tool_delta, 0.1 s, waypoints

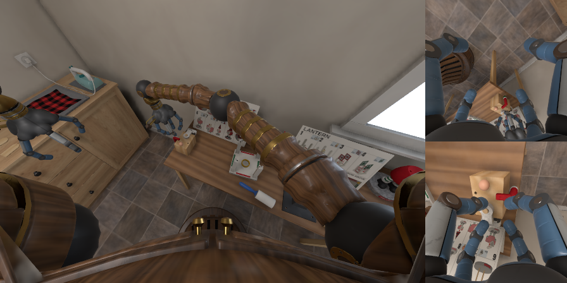R -237 695 532, 27 95 -13, -32 21 92, 47, tips 0 -33 179, 33 0 179, 0 34 179, -34 0 179. L -643 524 333, 0 100 0, -89 0 45, 130, tips 0 75 179, 74 0 179, 0 -74 179, -75 0 179. Base. Head 0 57. Camera 869, 0 84 54, 100 0 0

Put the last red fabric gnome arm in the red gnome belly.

R503502501500500500501t500500500i500500500m500500500r500500500 L500504503500500500501t500500499i500500500m500500500r499500500 E503500
